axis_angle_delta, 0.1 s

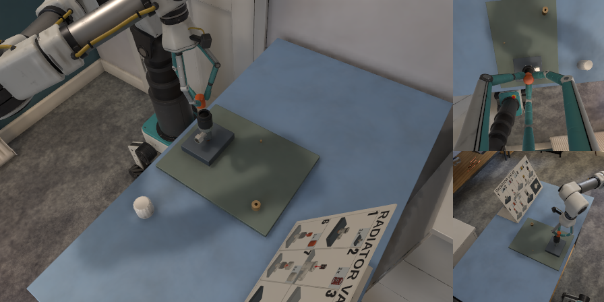R 401 -242 191, 21 -4 -98, -59 -80 -9, 18, tips 0 -15 198, 12 8 199, -14 9 199. Base. Camera 817 -674 779, -37 46 -81, 82 57 -5

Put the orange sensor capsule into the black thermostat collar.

position: 0.7 -0.1 -2.0; rotation: -0.98 0.21 0.01 0.9; gripper: 2.4; thumb: 0.0 2.5 -1.0; index: -3.2 -2.0 -1.7; middle: 3.3 -2.1 -1.7
base: 0.0 0.0 0.0
